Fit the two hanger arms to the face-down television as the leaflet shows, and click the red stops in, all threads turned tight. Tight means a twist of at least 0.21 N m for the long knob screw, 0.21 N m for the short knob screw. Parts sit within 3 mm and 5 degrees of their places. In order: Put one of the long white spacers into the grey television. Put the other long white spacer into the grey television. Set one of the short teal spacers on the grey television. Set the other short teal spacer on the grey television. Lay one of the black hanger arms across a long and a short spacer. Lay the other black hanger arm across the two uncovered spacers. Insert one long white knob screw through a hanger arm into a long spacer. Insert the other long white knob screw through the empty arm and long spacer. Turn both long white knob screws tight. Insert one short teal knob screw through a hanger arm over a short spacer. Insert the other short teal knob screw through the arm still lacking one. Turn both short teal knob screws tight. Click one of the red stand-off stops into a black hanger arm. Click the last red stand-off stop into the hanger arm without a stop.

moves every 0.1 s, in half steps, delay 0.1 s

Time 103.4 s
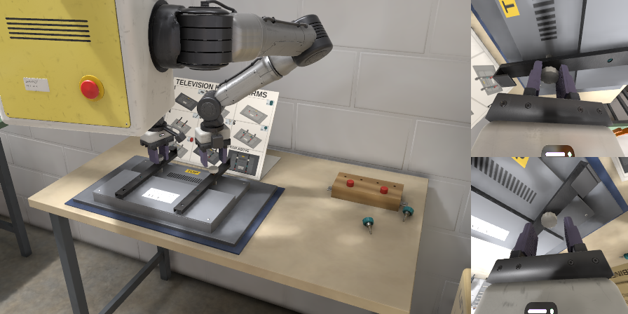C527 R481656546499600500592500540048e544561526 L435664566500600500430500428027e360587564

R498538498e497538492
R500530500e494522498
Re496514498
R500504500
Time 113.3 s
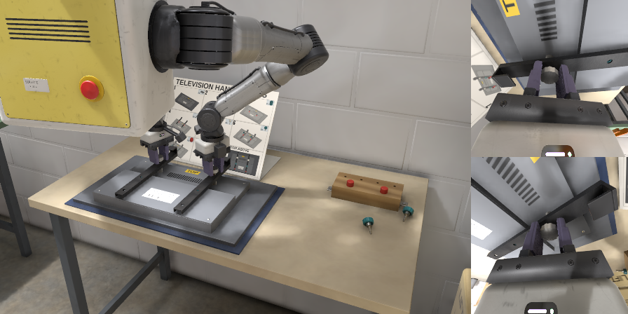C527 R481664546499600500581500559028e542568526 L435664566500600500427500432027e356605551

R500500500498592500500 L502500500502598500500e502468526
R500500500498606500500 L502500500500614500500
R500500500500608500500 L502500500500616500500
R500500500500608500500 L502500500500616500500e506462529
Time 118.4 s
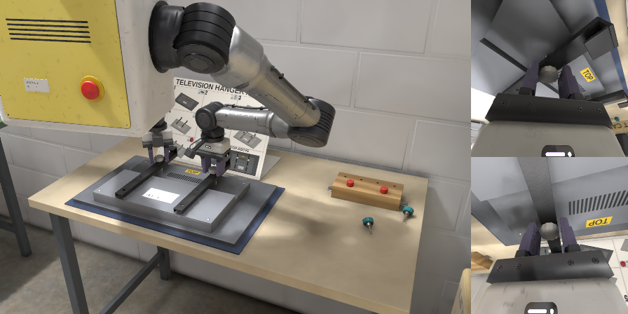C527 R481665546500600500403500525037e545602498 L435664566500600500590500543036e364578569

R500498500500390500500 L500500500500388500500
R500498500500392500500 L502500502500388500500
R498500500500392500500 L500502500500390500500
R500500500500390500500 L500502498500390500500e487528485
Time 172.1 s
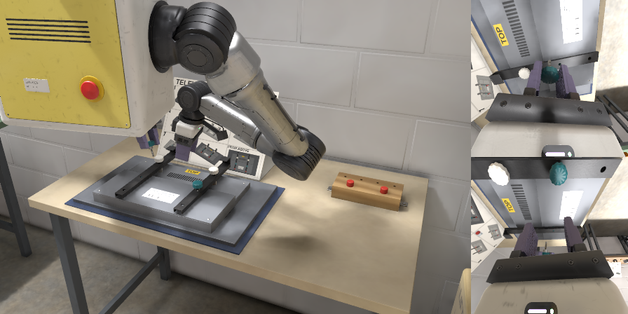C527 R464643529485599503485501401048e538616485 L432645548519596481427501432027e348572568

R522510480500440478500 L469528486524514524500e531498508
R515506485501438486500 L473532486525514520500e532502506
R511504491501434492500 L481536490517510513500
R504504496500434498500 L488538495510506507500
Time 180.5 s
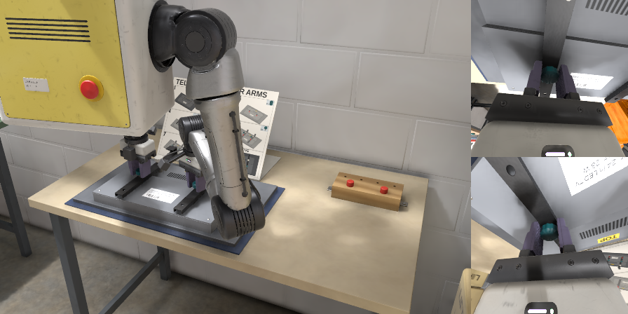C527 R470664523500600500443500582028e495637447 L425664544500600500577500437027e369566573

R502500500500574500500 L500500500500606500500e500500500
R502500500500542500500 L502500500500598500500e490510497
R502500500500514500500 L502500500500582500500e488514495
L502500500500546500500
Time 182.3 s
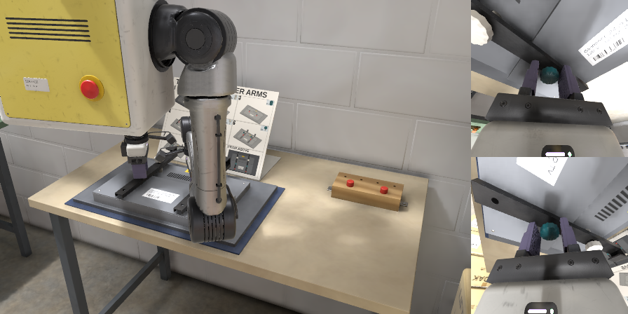C527 R470664523500600500476500597037e485637445 L425664544500600500510500400036e368567572

R500500500500480500500 L500500500500484500500e486514495
R500500500500460500500 L500500500500464500500e465536487
R502500500500430500500 L500502500500432500500
R500498500500404500500 L500502498500404500500
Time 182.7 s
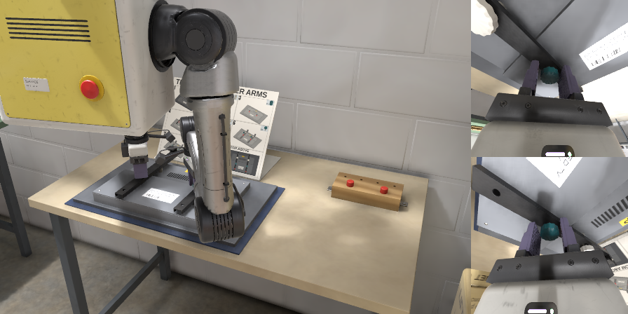C527 R470665523500600500455500589037e490637446 L425664544500600500530500404036e364571571

R502498502500392500500 L500500500500392500500
R500500502500388500500 L500500500500390500500
R500502500500388502500 L500500500500390500500
R500500500500388500500 L500500500500390500500
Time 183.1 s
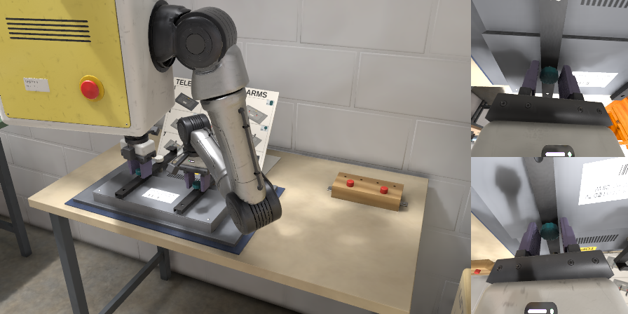C527 R470664523500600500401500517037e513634455 L425664544500600499594500466036e354583565

R500500500500390500500 L500500500502390500500
R500500500498390500500 L500500500500390500500
R500500500498388500500 L500502500500390500500
R500500502500388500500 L500502500500390500500
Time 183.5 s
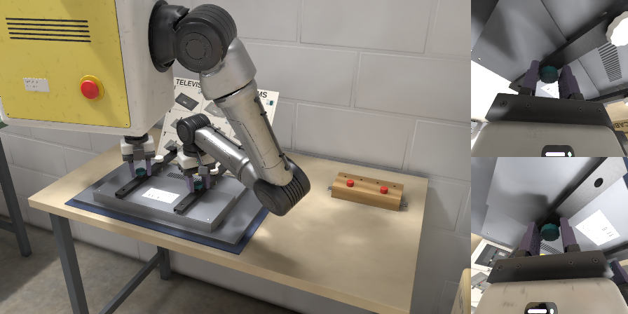C527 R470664523501600500422501437037e528627466 L425664544500600500588500547036e349593559

R500500500500388500500 L500500500500390500500
R500500500498390500500 L500500500500390500500
R500498500498390500500 L500500500500390500500
R500498500500388502500 L500500500500390500500
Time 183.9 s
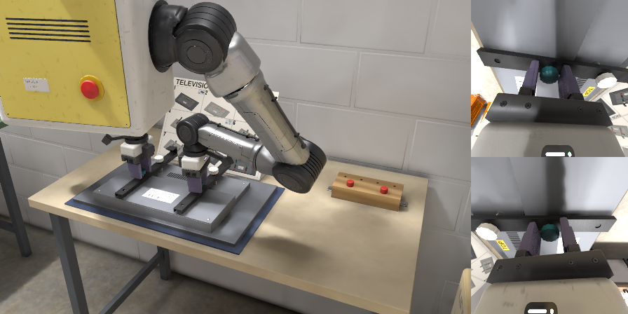C527 R470664523501600500496500400037e537619476 L425664544501600500524500597036e345602551

R500500500500388502500 L500500500500390500500
R500500500500390500500 L500500498500390500500e497534464
R500500502500390500500 L500500500500390500500
R498500502500388500500 L500500500500390500500e499532464
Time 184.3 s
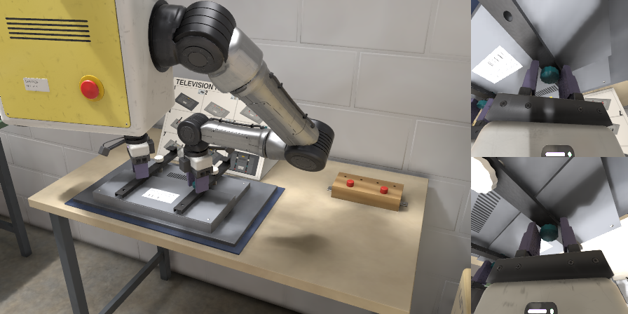C527 R471664523500600500572500431037e543611486 L425664544501600500443500582036e343610542

R500500500500388500500 L500502498500390500500e500528468
R500498498500388500500 L500500500500390500500
R500498500500388500500 L500500500500390500500
R500500500500390500500 L500502500500392500500
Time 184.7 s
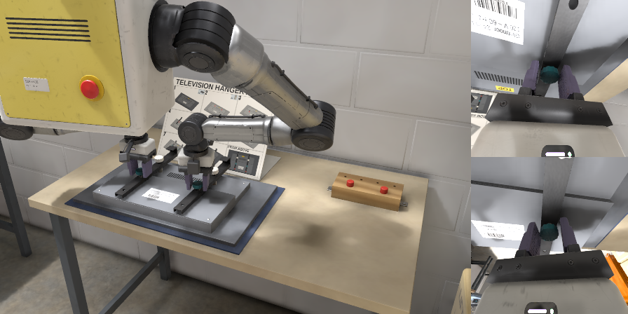C527 R470664523500600500600500510037e546602496 L425664544500600500401500512036e344617533

R500500500500400500500 L500500500500402500500e509532457
R500500500500414500500 L500500500500416500500
R500500502500448500500 L500500500500448500500
R500500500500482500500
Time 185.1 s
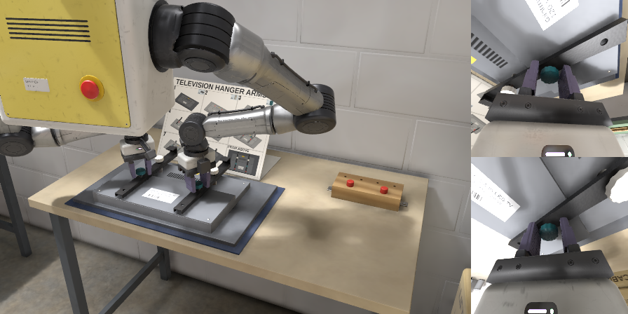C527 R471664523500600500576500565037e547596503 L425664544500600500411500453036e345623525

hold
hold
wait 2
R500500500498500500464 L500500500500500500464
hold
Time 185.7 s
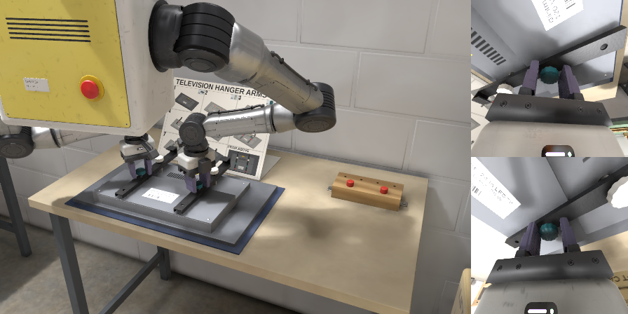C527 R471664523500600500575500566037e547596503 L425664544500600500412500453036e345623525

hold
hold
hold
hold
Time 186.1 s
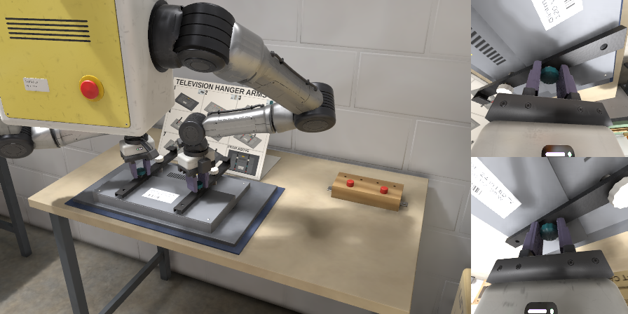C527 R470664523499600499575501566028e547596503 L425664544500600500412500453028e345623525

hold
hold
R500500502502508500500 L500500500500508500500
R500500502502526500500 L500500500500526500500
R500500502500552500500 L500500500500556500500
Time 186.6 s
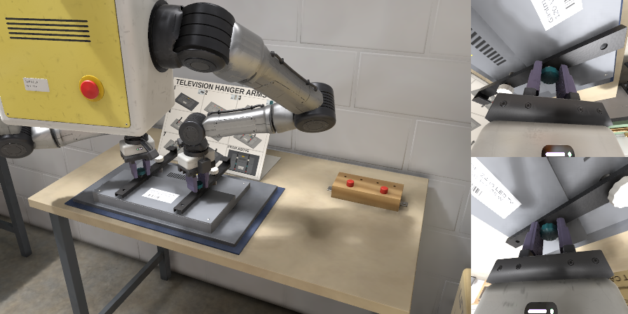C527 R470664523499600500578501562028e547597502 L425664544500600500410500457027e345622526

R500500502500584500500 L502500500500588500500e492468548
R500500502500604500500 L502500500502608500500
R502500502500610500500 L502500500502616500500
R502500502500612500500 L502500500500616500500
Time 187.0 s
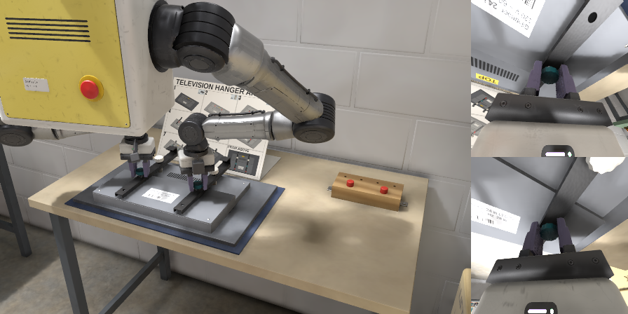C527 R470665523499600500600501502028e546604494 L425664544500600500403500525027e343615537

R502500502500612500500 L502500500500616500500e500456550
R502500502500612500500 L502500500500616500500
R502500502500612500500e480540452 L502500500500616500500
R502500502500612500500 L502500500500618500500
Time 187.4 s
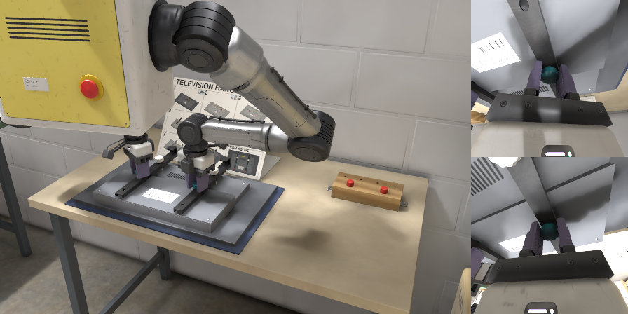C527 R470665523500600500568500427028e542612484 L425665544500600500458500591027e344605547

R502500502500610500500 L502500500500618500500
R502500502500610500500 L502500500500616500500
R502500502500610500500 L502500500500616500500
R504500500500610500500 L502500500500616500500e517456537
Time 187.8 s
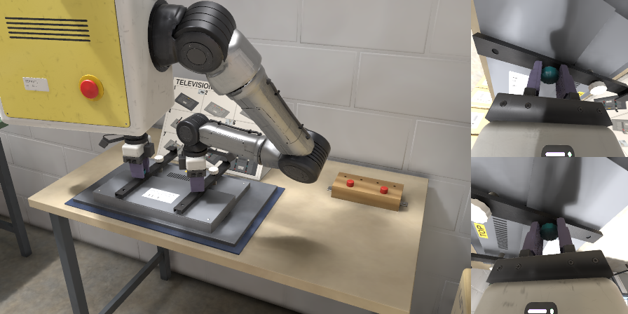C527 R470665523500600500490500401028e536620475 L425665544500600500544500590027e347597555

R504500500500610500500 L502500500500616500500
R502500500500610500500 L502500500500616500500
R502500500500610500500 L502500500500616500500
R502500500500612500500 L502500500500616500500
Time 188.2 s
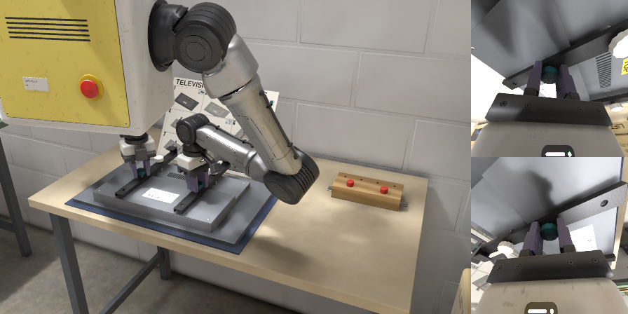C527 R470665523501600500419501441028e526628464 L425665544500600500597500523027e352588562

R502500500500612500500 L502500500500616500500e530454530
R502500500500610500500 L500500500500612500500
R502500500502610500500 L500500500500600500500
R502500500502610500500 L500500500500574500500
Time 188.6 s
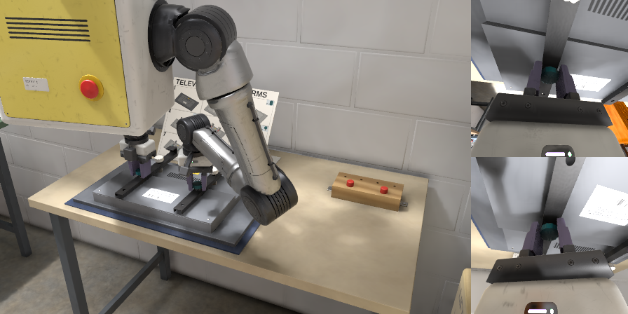C527 R470665523501600499402501522028e511634454 L425665544500600500581500441027e358578568

R502500500500610500500 L500500500500536500500
R502500500500610500500
R502500500502608500500
R502500500502610500500
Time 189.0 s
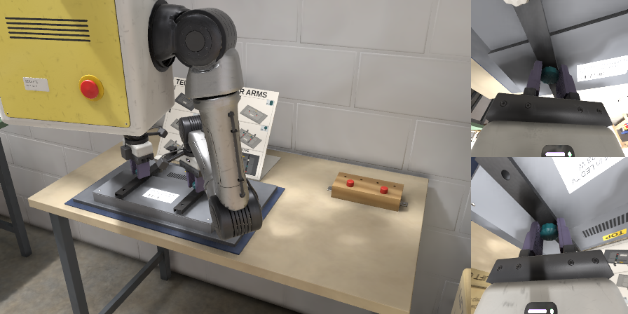C527 R470665523500600499451501587028e490637446 L425665544500600500564500423027e359576569

R502500500502610500500
R502500500502610500500e399490484
R502500500502610500500
R502500500502604500500e438490495
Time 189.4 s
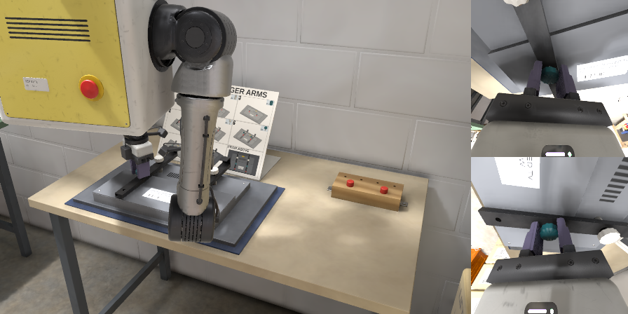C527 R470665523500600499523501597028e473636443 L425665544500600500564500423027e359576569

R502500500502594500500e484496499
R502500500502570500500e500500498
R502500500500534500500
hold
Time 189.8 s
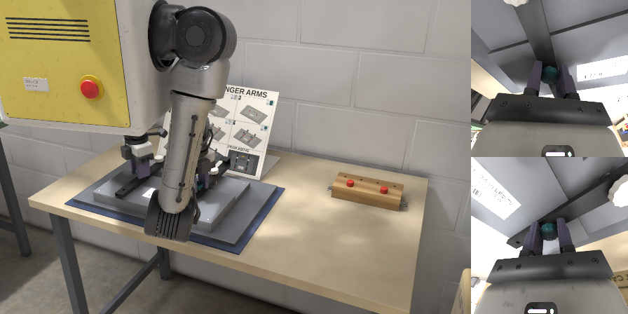C527 R470665523499600500581501558028e464635443 L425665544500600500564500423027e359577569

hold
R500500500500500500500
hold
hold
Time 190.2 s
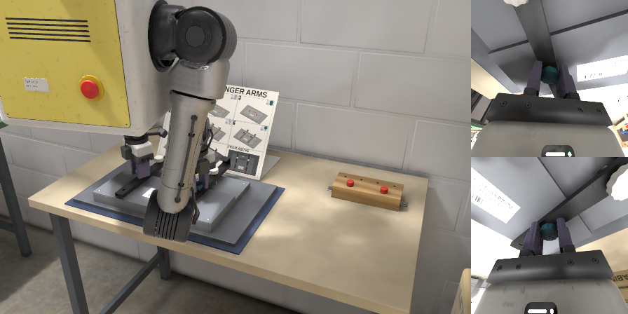C527 R470665523499600500583501556028e463634443 L425665544500600500564500423027e359577569

hold
R500500500500500500500
hold
hold
hold
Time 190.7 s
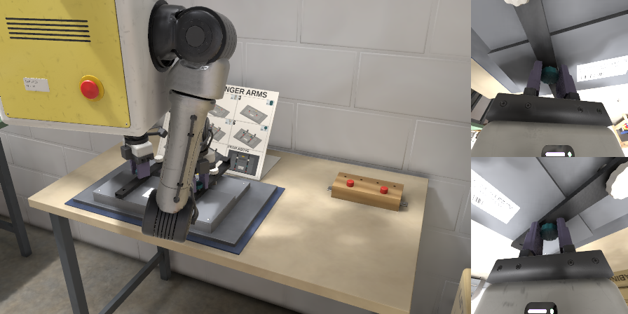C527 R470665523499600500583501555028e463634443 L425665544500600500564500423027e359577569

hold
R500500500500498500510 L500500500500500500510
R500500500500498500508 L500500500500500500509
hold
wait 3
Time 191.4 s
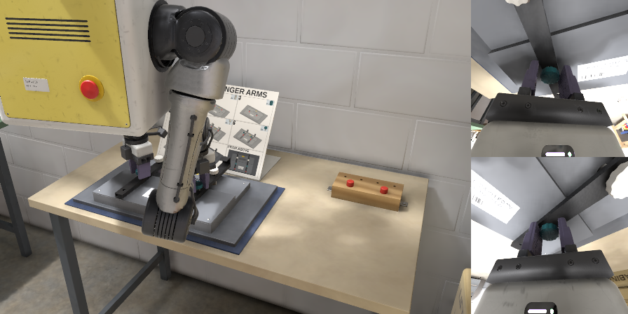C527 R470665523499600500583501556036e463634443 L425665544500600500564500423036e359577569

hold
hold
R500500500500486500500 L502500500500490500500
R502500500500466500500 L500500500500472500500
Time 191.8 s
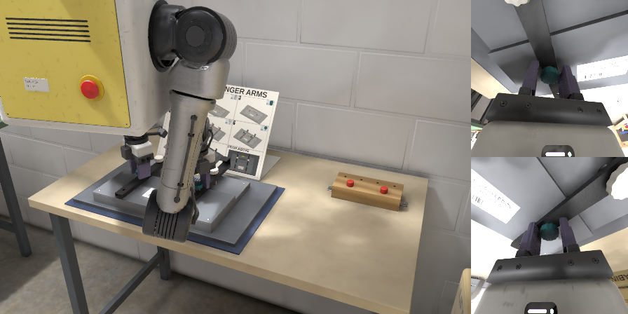C527 R470665523499600500582501557036e464635443 L425665544500600500565500424036e359577569

R502500502500440500500 L500500500500444500500
R500500502500410500500e590514507 L500500498500412500500
R500500500500392500500 L500500500500394500500
R502500498500386500500 L502500500500388500500
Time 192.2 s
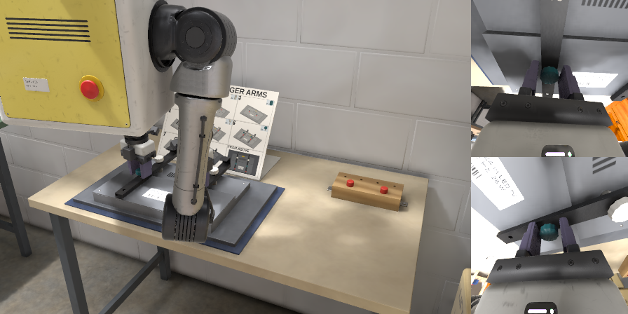C527 R470665523500600500550500586036e476637444 L425665544500600500590500456036e356581566

R500500500500384500500e610498525 L500500500500386500500
R500500500500384502500 L500502500500388500500
R502500500500386502500 L500502500500388500500
R500500502500386500500 L500500500500388500500
